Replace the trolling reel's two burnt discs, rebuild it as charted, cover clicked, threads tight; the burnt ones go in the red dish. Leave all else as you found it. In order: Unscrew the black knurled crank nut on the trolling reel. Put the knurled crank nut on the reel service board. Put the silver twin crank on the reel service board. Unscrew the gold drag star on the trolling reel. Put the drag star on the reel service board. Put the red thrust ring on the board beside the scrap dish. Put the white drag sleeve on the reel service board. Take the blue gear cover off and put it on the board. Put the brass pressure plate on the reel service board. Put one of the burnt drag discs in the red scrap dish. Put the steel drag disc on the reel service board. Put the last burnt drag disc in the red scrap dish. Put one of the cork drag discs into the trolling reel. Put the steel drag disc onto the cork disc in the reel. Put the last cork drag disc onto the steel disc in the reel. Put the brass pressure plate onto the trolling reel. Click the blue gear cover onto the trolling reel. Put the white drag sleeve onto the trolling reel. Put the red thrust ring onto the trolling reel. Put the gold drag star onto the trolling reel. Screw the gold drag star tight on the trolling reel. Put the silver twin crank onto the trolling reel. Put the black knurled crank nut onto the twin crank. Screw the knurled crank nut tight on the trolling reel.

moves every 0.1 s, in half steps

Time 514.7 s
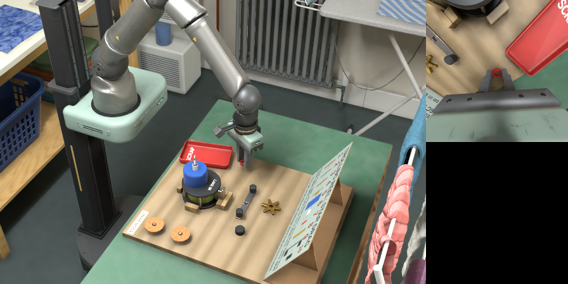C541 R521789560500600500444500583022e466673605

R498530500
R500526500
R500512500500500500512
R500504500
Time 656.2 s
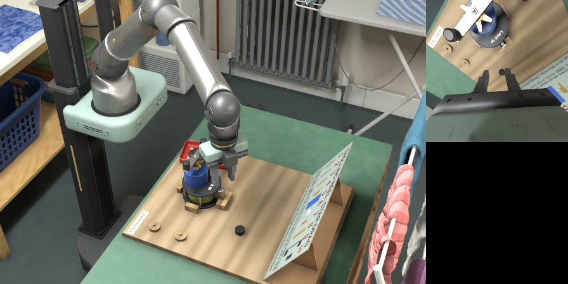C541 R506762510500600500586500552036e465680590

R550580438498424500500
R543588449500424498500
R534590458500426498500
R521576475498426500500
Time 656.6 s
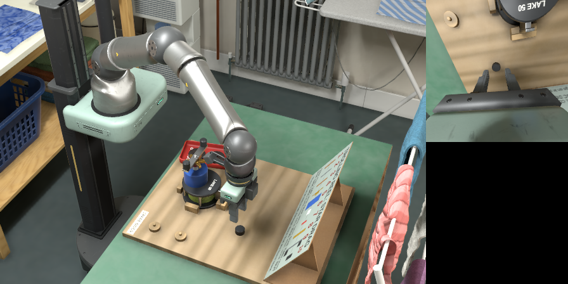C541 R515781500500600501544499590036e470698576

R511554489498430500500
R504528497498458498500
hold
R500500502500498500500
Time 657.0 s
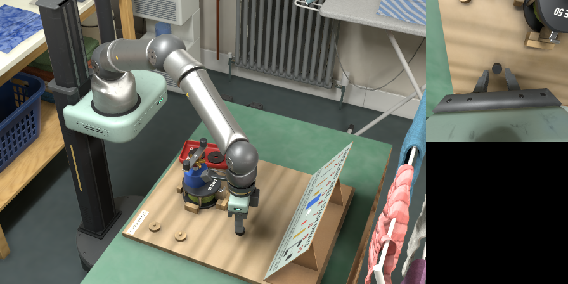C541 R516786499500600500519500598036e469702572

hold
hold
hold
R500512500
R502522500
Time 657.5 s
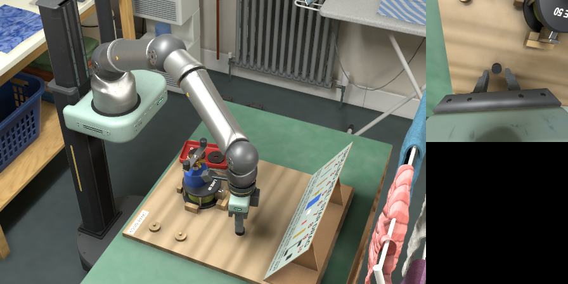C541 R516787499500600500519500598036e470702572

R502528500
R502526500
R500518500
R500510500
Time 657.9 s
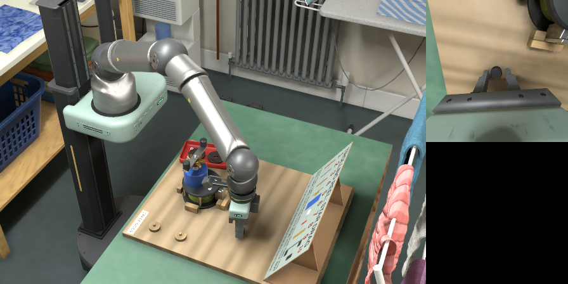C541 R516792499500600500519500598036e470704572

R500504500
hold
hold
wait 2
R500500500500500500464
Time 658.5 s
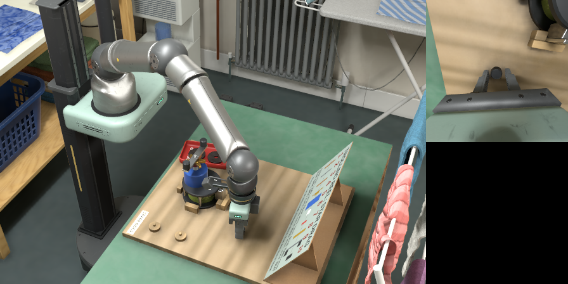C541 R516793499500600500519500598036e470704571

hold
hold
hold
R500492500500496500500
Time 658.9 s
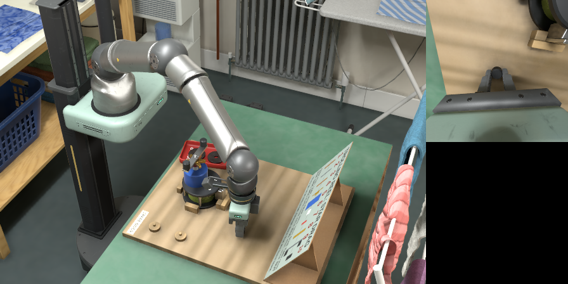C541 R516793499500600500518500598024e470704571

R500478500500488500500
R495462505500474500500
R488448517500456500500e485458520
R478438527500446500500
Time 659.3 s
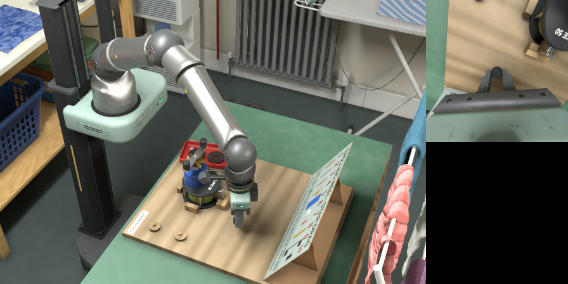C541 R514783502500600500493500600024e468699574

R471438535500442500500
R467442538500442502500
R464444542500442502500
R464448546502442500500
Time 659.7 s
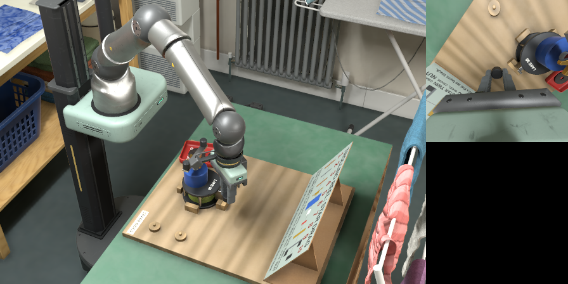C541 R507770510500600499450500587024e460685581

R462450545502442500500
R460452547500442500500
R459454549500442500500
R459456551502440500500
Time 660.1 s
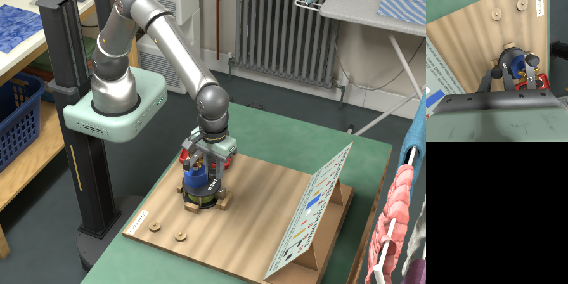C541 R498760521500600499417501556024e449672590

R459458551502442500500
R459462549500442500500
R460468547500442502500
R467482540500442502500
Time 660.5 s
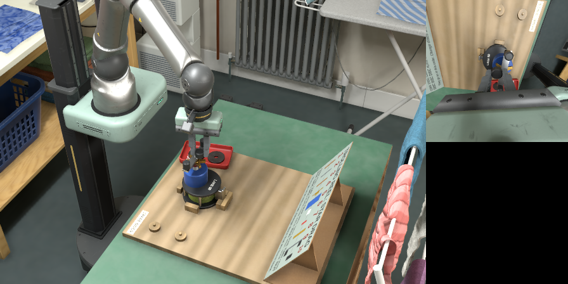C541 R489752532500600499401500514024e439664600

R478496527502442500500
R488502515502454500500
hold
R500500500500496500500
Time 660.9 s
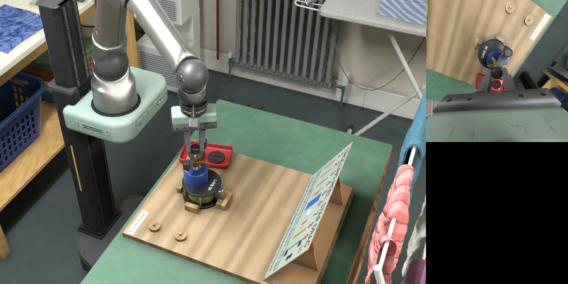C541 R487752535500600500401500488024e436662602

hold
hold
hold
R500508500
R500516500
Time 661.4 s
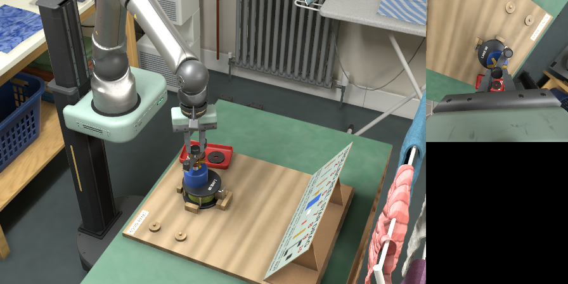C541 R487754535500600500401500488024e436662602

R500520500
R500518502
R500514500
R500512500
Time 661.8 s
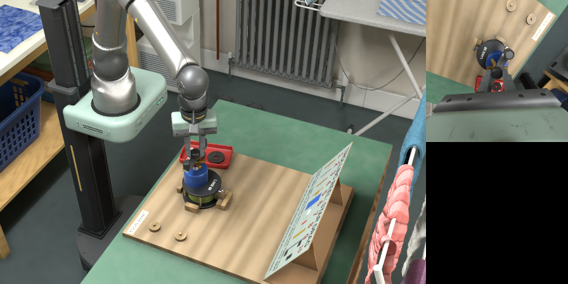C541 R487757535500600500401500488024e437663601

hold
hold
hold
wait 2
R502502500500546500500
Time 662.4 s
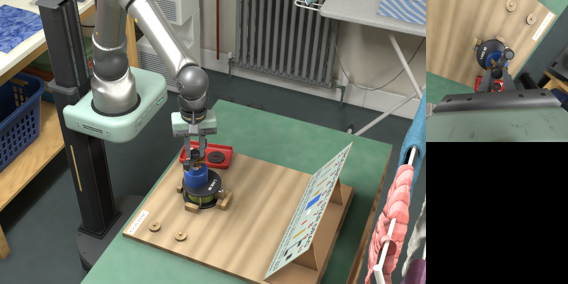C541 R487757535500600500400500493024e437663601

R502502500500592500500
R502502498500608500500
R502502498500610500500
R500502498500610500500
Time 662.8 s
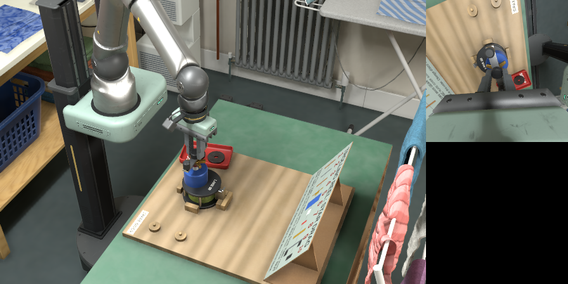C541 R487757535500600500426500567024e439662603

R500502498500610500500
R500502498500610500500
R500502498500610500500
R500502498500610500500
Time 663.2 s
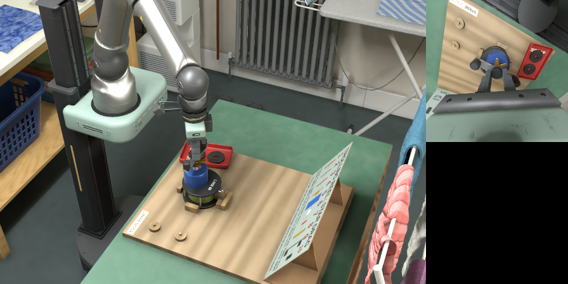C541 R487757535500600500500500600024e442663604

R500502500500610500500
R500502500500610500500
R498502500500610500500
R498502500500610500500
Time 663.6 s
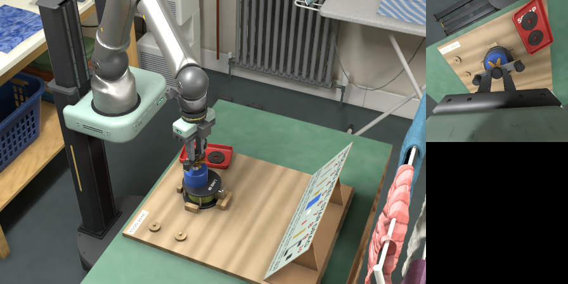C541 R487757534500600500574500568024e445663606

R498502500500610500500
R498502500500612500500
R498502502500612500500
R500502502500610500500
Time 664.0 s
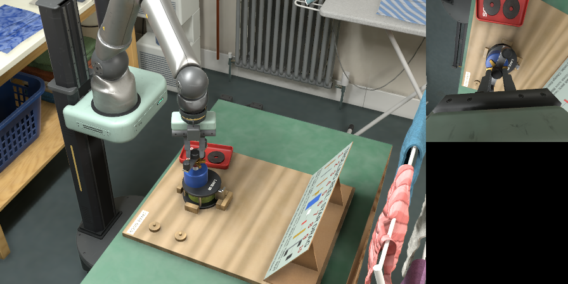C541 R487757534500600500599500490024e448663608

R500502502500608500500
R500502502500608500500
R500502502500610500500
R500502502500610500500
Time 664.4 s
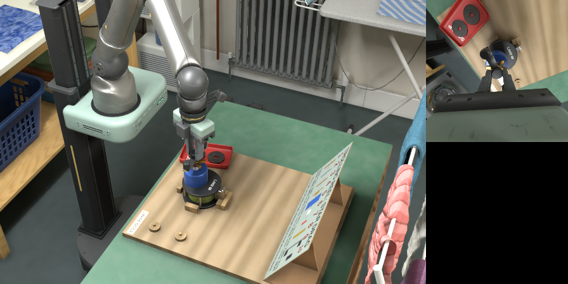C541 R486757534500600500559500420024e451664610

R500502502500608500500
R502502502500608500500
R502502502500610500500
R502502502500608500500e528510516
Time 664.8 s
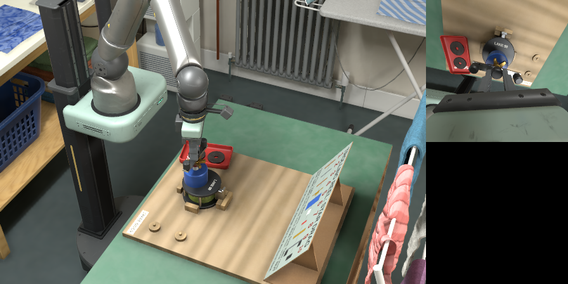C541 R486757535500600500480500402024e456665613

R502502500500600500500
R502502500500562500500
R502502500500522500500
hold
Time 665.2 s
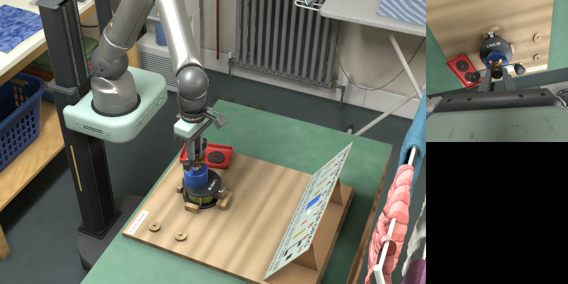C541 R486757535500600500445500416024e460666615

hold
R502502500500500500512
hold
hold
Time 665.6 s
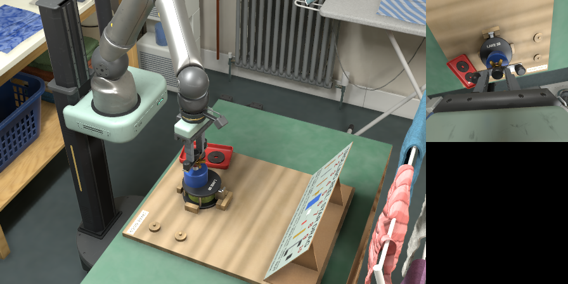C541 R487758535500600500445500416036e460666615

hold
R498500500500492500500
R500500500500452500500
R500500500500412500500
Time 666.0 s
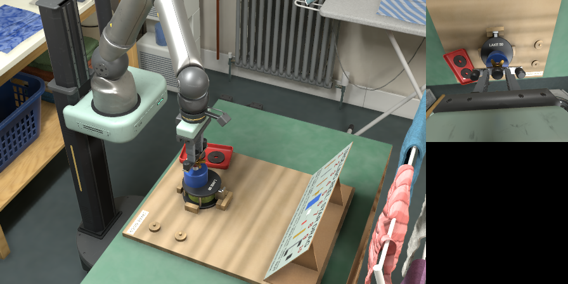C541 R487758535500600500468500405036e459666614

R500500500500394498500
R500500500500392498500
R500500498500392500500
R500500498500390500500
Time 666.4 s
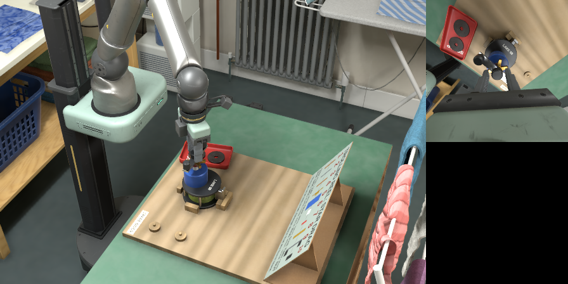C541 R487758535500600500548500412036e454664612

R500500500500390500500
R500500500500392500500
R500500500500392500500
R500498500500390500500
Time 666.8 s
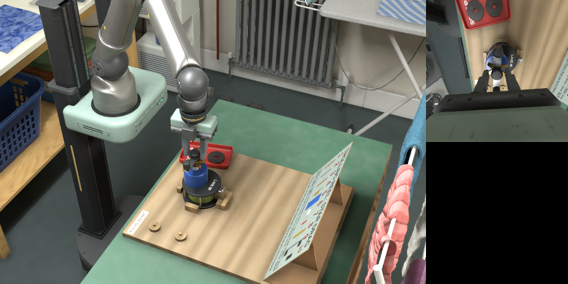C541 R487758535500600500597500477036e449663609

R500498500500390500500
R500500500500392500500
R500502500500392500500
R500500500500390500500
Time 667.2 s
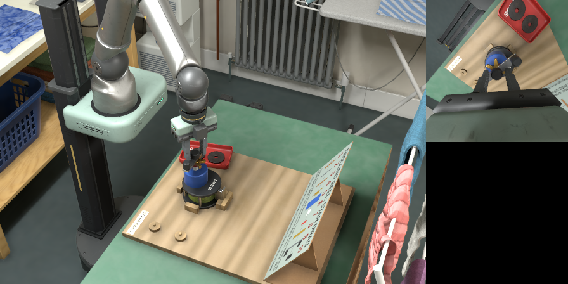C541 R487758535500600500582500557036e446663607

R500500500500390500500
R500500500500392500500
R500500500500392500500
R500500500500390500500
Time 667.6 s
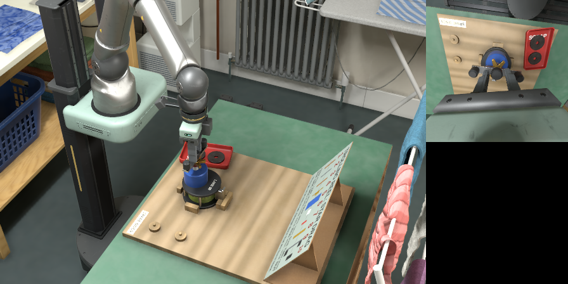C541 R487758535500600500513500599036e443663605

R500500500500390500500
R500500500500390500500
R500500500500392500500
R500500500498398500500
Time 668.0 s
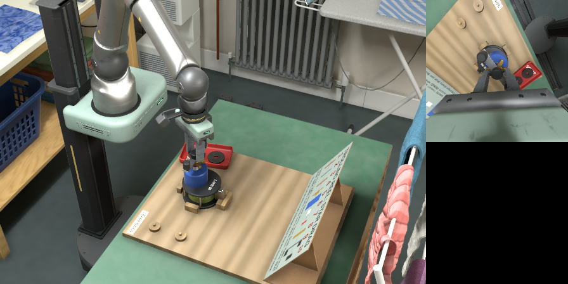C541 R487758535500600500435500576036e440663603

R500500500500436500500
hold
R500500498500498500500
R500500500500500500464
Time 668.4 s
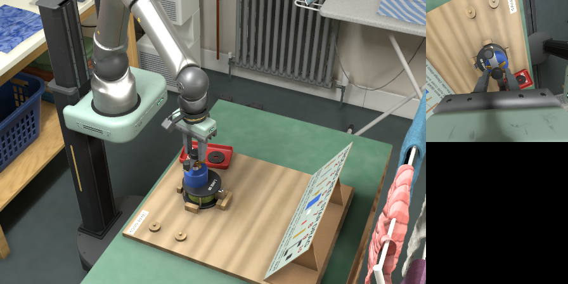C541 R487758535500600500422500563036e439663603

hold
hold
hold
R500500500500508500500
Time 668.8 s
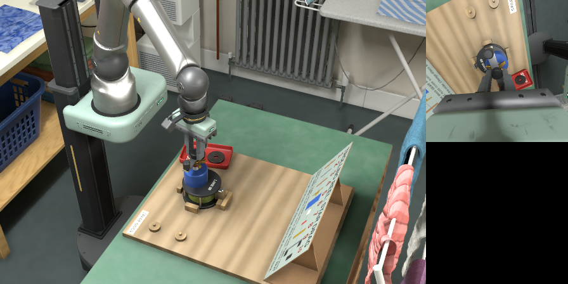C541 R487758535500600500423500563024e439663603

R500500500500548500500
R500500500500588500500
R500500500500606500500
R500500500500608500500
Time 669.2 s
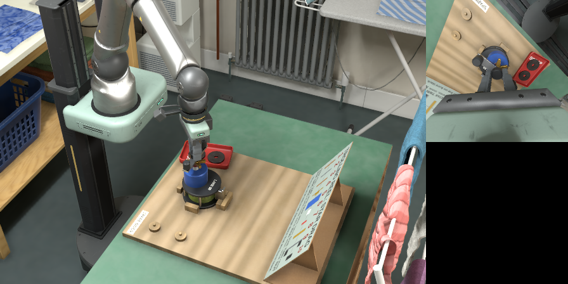C541 R487758535500600500478500597024e441663604

R500500500500610500500
R500500500500610500500
R500500500500608500500
R500500500500608500500
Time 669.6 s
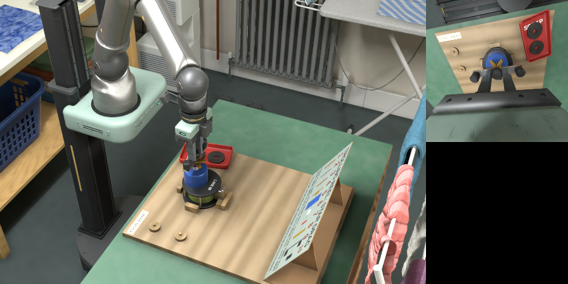C541 R487758535500600500557500582024e444663606

R500500500500610500500
R500500500500610500500
R500500500500608500500
R500500500500610500500
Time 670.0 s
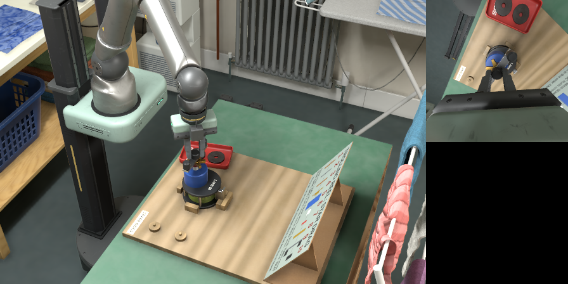C541 R487758535500600500599500512024e447663608

R500500500500610500500
R500500500500608500500
R500500500500608500500
R500500500500610500500
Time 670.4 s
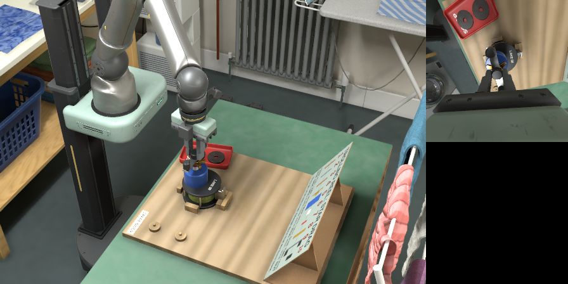C541 R487758535500600500576500435024e450664610

R500500500500610500500
R500500500500610500500
R500500500500608500500
R502500500500608500500
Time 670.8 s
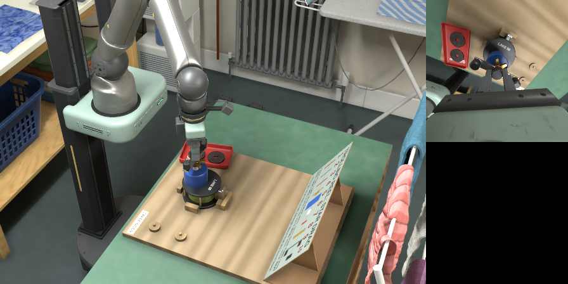C541 R486758535500600500502500400024e454665612

R502500500500610500500e530510514
R502500500500602500500
R500500500500562500500
R500500500500522500500
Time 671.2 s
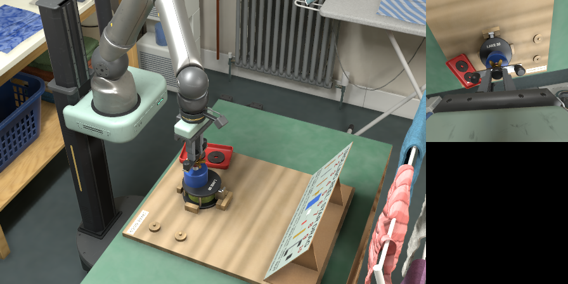C541 R487758535500600500446500416024e460666615

hold
hold
R500500500500498500512
hold
